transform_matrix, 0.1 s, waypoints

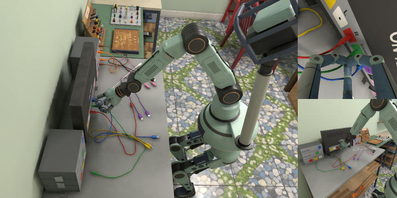R 610 18 72, 70 0 -71, 36 -87 35, 1, tips 0 -9 133, 5 3 130, -9 6 133. Base. Camera 481 931 1123, -9 -68 -73, -100 4 9
matrix: 0.618 0.357 0.700 0.610 0.497 -0.868 0.003 0.018 0.609 0.346 -0.714 0.072; gripper: 0.001; thumb: 0.000 -0.009 0.133; index: 0.005 0.003 0.130; middle: -0.009 0.006 0.133
base: 0.000 0.000 0.000

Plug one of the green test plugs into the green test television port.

matrix: 0.604 0.351 0.716 0.614 0.497 -0.868 0.006 0.019 0.623 0.353 -0.698 0.075; gripper: 0.000; thumb: 0.000 0.000 0.127; index: -0.003 -0.002 0.124; middle: 0.002 -0.001 0.124
